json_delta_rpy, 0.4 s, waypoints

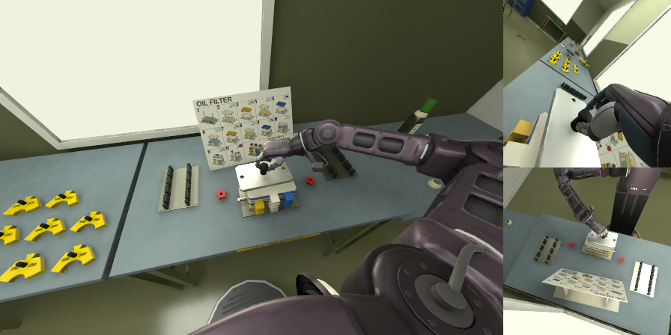R 422 -181 203, 15 29 -94, 43 84 33, 10, tips 13 26 104, 13 58 105, 5 38 53, -8 35 47, -18 35 42. Base. Head -20 50. Camera 124 -30 601, 60 -22 -77, -34 -94 0

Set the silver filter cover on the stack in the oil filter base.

{"arm": {"position": {"x": -0.5, "y": -27.3, "z": -4.6}, "rotation": {"roll": 1.6, "pitch": -0.8, "yaw": -1.8}, "grip": 0.00, "thumb": {"thumb_x": 5.6, "thumb_y": 37.2, "thumb_z": -22.3}, "index": {"index_x": 6.6, "index_y": -39.0, "index_z": -22.8}, "middle": {"middle_x": 0.0, "middle_y": -0.5, "middle_z": 0.7}, "ring": {"ring_x": -1.0, "ring_y": 1.0, "ring_z": 0.0}, "little": {"little_x": 0.6, "little_y": -0.9, "little_z": 0.7}}, "base": {"forward": 0.0, "left": -0.1, "turn_left": 0.0}, "head": {"pan": 0.6, "tilt": 0.0}}
